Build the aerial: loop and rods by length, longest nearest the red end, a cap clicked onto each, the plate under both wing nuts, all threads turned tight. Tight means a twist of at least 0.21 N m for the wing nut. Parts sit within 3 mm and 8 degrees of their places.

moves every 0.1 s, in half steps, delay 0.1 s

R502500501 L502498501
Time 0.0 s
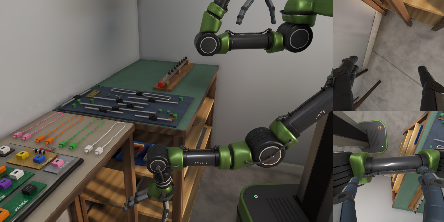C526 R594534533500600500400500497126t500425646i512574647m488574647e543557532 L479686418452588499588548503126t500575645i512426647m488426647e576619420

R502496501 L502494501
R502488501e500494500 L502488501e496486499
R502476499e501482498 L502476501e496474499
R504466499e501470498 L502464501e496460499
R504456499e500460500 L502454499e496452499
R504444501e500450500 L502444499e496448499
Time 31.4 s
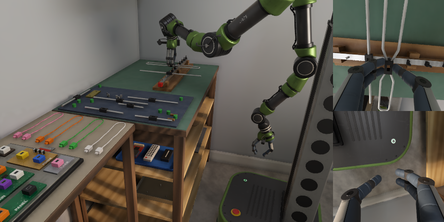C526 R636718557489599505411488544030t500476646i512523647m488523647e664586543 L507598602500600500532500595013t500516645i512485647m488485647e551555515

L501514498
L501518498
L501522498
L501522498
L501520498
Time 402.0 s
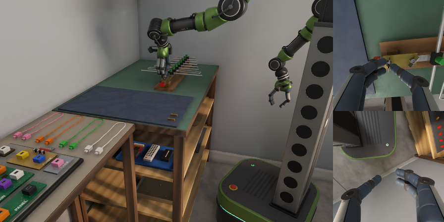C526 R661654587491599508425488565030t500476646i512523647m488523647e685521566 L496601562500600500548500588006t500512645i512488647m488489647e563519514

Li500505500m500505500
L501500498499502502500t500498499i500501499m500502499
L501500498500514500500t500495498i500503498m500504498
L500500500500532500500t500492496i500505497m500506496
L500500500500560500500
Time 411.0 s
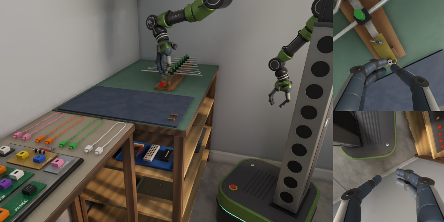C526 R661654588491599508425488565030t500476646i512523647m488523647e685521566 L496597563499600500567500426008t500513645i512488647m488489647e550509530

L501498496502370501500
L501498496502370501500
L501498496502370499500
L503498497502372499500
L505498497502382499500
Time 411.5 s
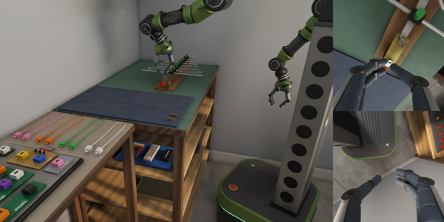C526 R661654587491599508425488565030t500476646i512523647m488523647e685521566 L496597563499600499598501518008t500513645i512488647m488488646e551512522

L505498497500394500500
L505498497500416500500
L502498499502440501500
L502498499502466501500
hold
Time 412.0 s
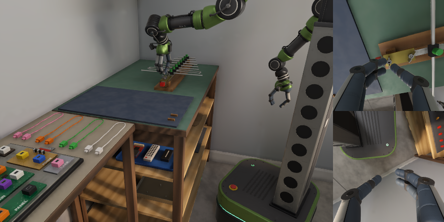C526 R661654587491599508425488565030t500476646i512523647m488523647e685521566 L496597562500600499558501581008t500513645i512488647m488488646e562518514

L502500499
hold
hold
L502510499
L502520499500498500500
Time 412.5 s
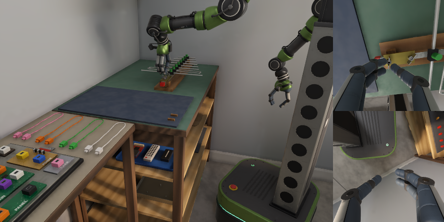C526 R661654588491599508425488565030t500476646i512523647m488523647e685521566 L496597562500600500553500585008t500513645i512488647m488488646e563519514

L502526499
L502522499t500496500i500505500m500504500
Lt500495500m500505500
L500504500t500495500i500506500m500505500
Li500505500m500505500
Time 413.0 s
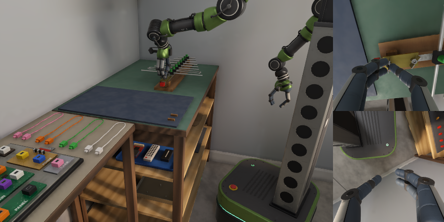C526 R661654588491599508425488565030t500476646i512523647m488523647e685521566 L496602562500600500552500585001t500510646i512492647m488491647e562518514

L501500498499502502500t500498499i500502499m500501499
L501500498499514502500t500495497i500504497m500503498
L500500500500532500500t500492496i500506496m500505497
L500500500500558500500t500492496
L500500500500582500500i500507497
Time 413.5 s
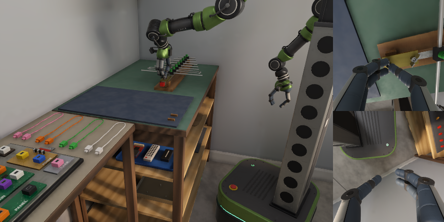C526 R661654588491599508425488565030t500476646i512523647m488523647e685521566 L496602562500600500562500578000t500508645i512493646m488494646e560518515

L500500500500602500500
L500500500498616499500
L500498500498624499500
L500500500498628499500
L500500500498628499500
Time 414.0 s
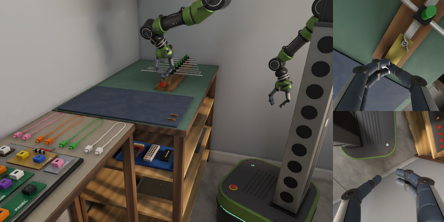C526 R661654588491599508425488565030t500476646i512523647m488523647e685521566 L496602563499600500600501506000t500508644i512493646m488494645e549510523

L502500501498628499500
L502500501498628499500
L502500501498628499500
L502500501498628499500
L502500501499628502500
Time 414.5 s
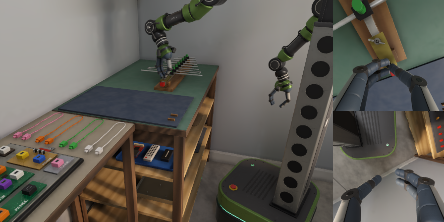C526 R661654588491599508425488565030t500476646i512523647m488523647e685521566 L496602563500600500560500420000t500508644i512493646m488494645e547507532

L502500501499628502500
L502500501499626502500
L502500501499618502500
L502498501499606502500
L502498501499584502500
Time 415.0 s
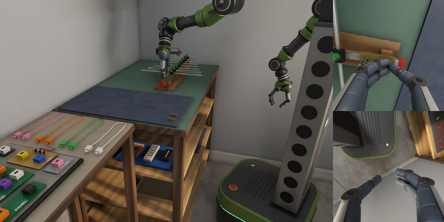C526 R661654587491599508425488565030t500476646i512523647m488523647e685521566 L497602563500600500469500405000t500508644i512493646m488494645e561515528

L500498500499560502500t500495498i500505498m500502499
L500498500499534502500t500498500i500502500m500501500
Lt500501500i500499500m500499500
L500488500502496501500t500502500i500498500m500498500
L500478500502480501500t500502500i500498500m500497500
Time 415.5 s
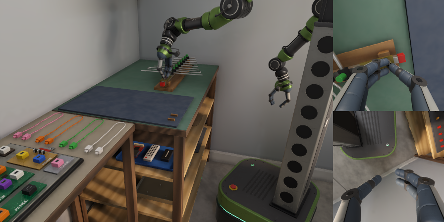C526 R661654588491599508425488565030t500476646i512523647m488523647e685521566 L497602563500600499438499421000t500510645i512492647m488494646e568519523

L500474500502454501500i500498500
L502478499500428500500i500498500m500497500
L501486498500402500500t500501500i500498500m500497501
L501492498500384500500t500502500
L499496498500374500500
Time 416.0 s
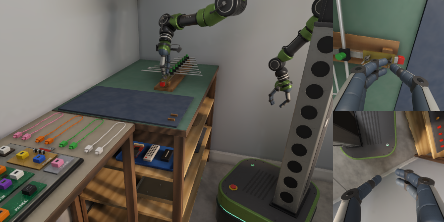C526 R661654588491599508425488565030t500476646i512523647m488523647e685521566 L496598563499600501483500401005t500512645i512489647m488490646e564516526

L499496498501372498500i500499500m500499500
L499496496501370498500m500499500
L499496496501370498500
L501498496501370498500
L501498496501370498500
